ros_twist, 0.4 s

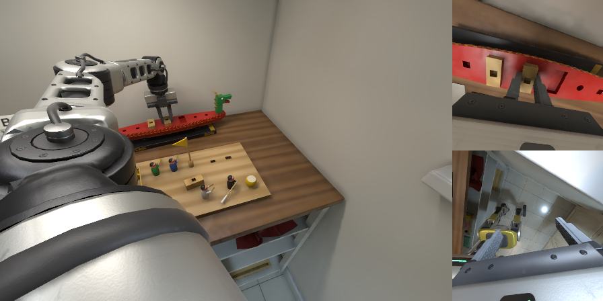R 280 -210 404, 0 0 -100, 30 -95 0, 110. L 294 718 89, 0 -1 -100, 96 -29 0, 25. Base. Head 52 42. Camera 92 66 480, 46 59 -66, 78 -62 0

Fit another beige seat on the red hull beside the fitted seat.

right_twist: {linear: {x: 0.000, y: 0.000, z: 0.000}, angular: {x: 0.00, y: 0.00, z: 0.00}}
right_gripper: {position: 0.110}
left_twist: {linear: {x: 0.000, y: 0.000, z: -0.002}, angular: {x: 0.00, y: 0.00, z: 0.00}}
left_gripper: {position: 0.040}
cmd_vel: {linear: {x: 0.000, y: 0.000}, angular: {z: 0.000}}
head: {pan: 0.00, tilt: 0.00}
